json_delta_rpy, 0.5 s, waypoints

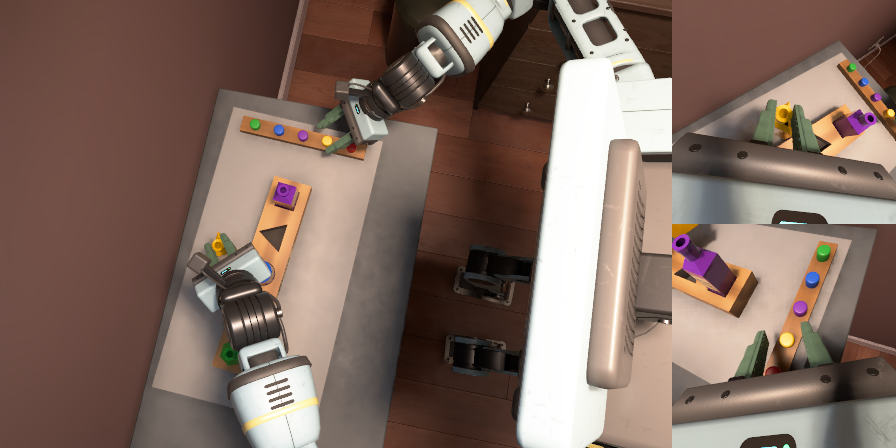R 539 -254 61, 60 34 -72, 49 -87 0, 43. L 681 5 146, 51 -53 -68, -72 -69 0, 20. Base. Camera 453 90 1076, 4 -17 -98, -98 -19 -1

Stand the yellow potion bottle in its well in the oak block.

{"right": {"position": {"x": 0.1, "y": 0.1, "z": 0.2}}, "left": {"position": {"x": -40.9, "y": -25.3, "z": 6.5}, "rotation": {"roll": -0.4, "pitch": 0.2, "yaw": -33.2}, "grip": 0.00}, "base": {"forward": -0.2, "left": -0.1, "turn_left": 0.0}}
